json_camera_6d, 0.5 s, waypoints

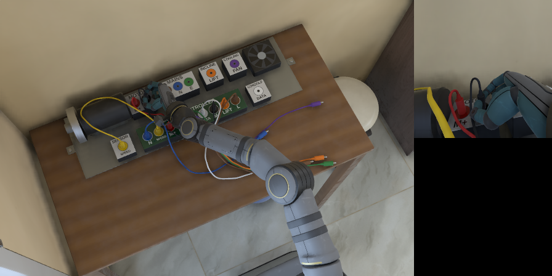R -178 -119 1508, -80 4 60, 9 -98 20, 1, tips 18 29 90, 15 48 92, 5 37 53. Base. Camera 1424, -1 -35 -94
{"arm": {"position": [-0.178, -0.119, 1.508], "rotation": [-0.591, -0.216, -0.777, 0.095, -0.975, 0.199], "gripper": 0.001, "thumb": [0.018, 0.029, 0.090], "index": [0.015, 0.048, 0.092], "middle": [0.005, 0.037, 0.053]}, "base": [0.000, 0.000, 0.000]}

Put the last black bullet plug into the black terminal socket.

{"arm": {"position": [-0.175, -0.120, 1.494], "rotation": [-0.579, -0.286, -0.764, 0.105, -0.955, 0.278], "gripper": 0.011, "thumb": [0.015, 0.022, 0.091], "index": [0.015, 0.056, 0.092], "middle": [0.005, 0.037, 0.060]}, "base": [0.000, 0.000, 0.000]}
